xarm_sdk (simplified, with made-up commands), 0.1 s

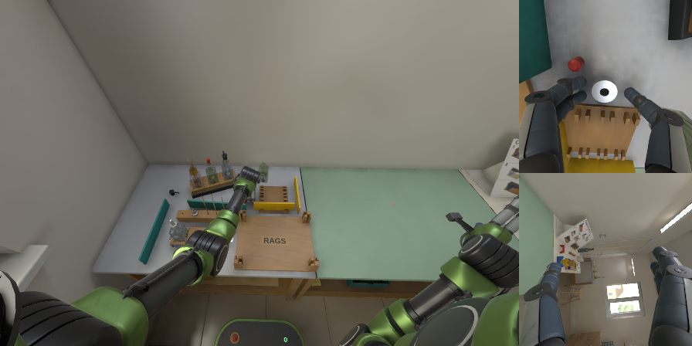R 393 -625 400, 61 -79 4, -2 3 100, 126, tips 0 -75 146, 12 74 147, -12 74 147. L 704 58 22, 0 0 -100, 100 1 0, 54, tips 0 36 145, 12 -34 146, -12 -35 146. Base. Camera 112 1 861, 66 2 -75, 3 -100 0
right.set_servo_cartesian([393.0, -625.2, 399.9, 87.9, -0.1, 37.9])
right.set_gripper_position(850)
right.move_thumb(0.0, -74.9, 145.6)
right.move_index(11.5, 73.7, 146.7)
right.move_middle(-11.5, 73.7, 146.7)
left.set_servo_cartesian([704.1, 58.3, 22.5, 179.9, -0.1, 90.5])
left.set_gripper_position(361)
left.move_thumb(0.0, 36.1, 145.4)
left.move_index(11.5, -34.5, 146.4)
left.move_middle(-11.5, -34.6, 146.2)
base.move(0.0, 0.0, 0.0)

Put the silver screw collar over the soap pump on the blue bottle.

right.set_servo_cartesian([392.9, -625.2, 399.6, 87.9, 0.0, 37.9])
right.move_index(11.5, 73.6, 146.8)
right.move_middle(-11.5, 73.6, 146.8)
left.set_servo_cartesian([703.5, 58.2, 16.1, 179.8, 0.0, 90.5])
left.set_gripper_position(366)
left.move_thumb(0.0, 36.2, 145.4)
left.move_index(11.5, -35.3, 146.3)
left.move_middle(-11.5, -35.2, 146.0)
